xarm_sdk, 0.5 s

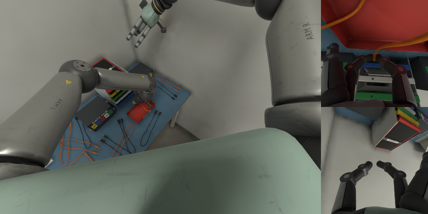R 757 -11 422, 25 67 -70, -94 35 -1, 9, tips 0 -14 145, 23 103 129, 0 12 147, -23 102 129. L 591 71 48, 43 33 -84, -61 79 -1, 3, tips 0 11 145, 23 -86 142, 0 -10 147, -23 -86 142. Base. Camera 121 -14 756, 47 -9 -88, -19 -98 0
right.set_servo_cartesian([757.0, -11.4, 422.3, -179.4, 45.5, -109.8])
right.set_gripper_position(59)
right.move_thumb(0.0, -14.0, 144.7)
right.move_index(23.0, 102.7, 128.7)
right.move_middle(0.0, 12.4, 146.6)
right.move_ring(-23.0, 102.5, 129.2)
left.set_servo_cartesian([590.7, 71.4, 48.1, -179.6, 33.0, -142.0])
left.set_gripper_position(19)
left.move_thumb(0.0, 10.6, 144.8)
left.move_index(23.0, -85.7, 142.1)
left.move_middle(0.0, -10.0, 146.9)
left.move_ring(-23.0, -86.3, 141.7)
base.move(0.0, 0.0, 0.0)

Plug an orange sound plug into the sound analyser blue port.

right.set_servo_cartesian([757.2, -11.1, 422.3, -179.4, 45.5, -109.8])
right.move_thumb(0.0, -13.6, 144.7)
right.move_index(23.0, 102.7, 128.6)
right.move_middle(0.0, 12.5, 146.2)
left.set_servo_cartesian([598.3, 75.4, 51.7, -179.8, 36.5, -141.6])
left.set_gripper_position(0)
left.move_thumb(0.0, -4.1, 138.1)
left.move_index(23.0, -85.6, 142.1)
left.move_middle(0.0, 13.1, 135.1)
left.move_ring(-23.0, -86.6, 141.6)
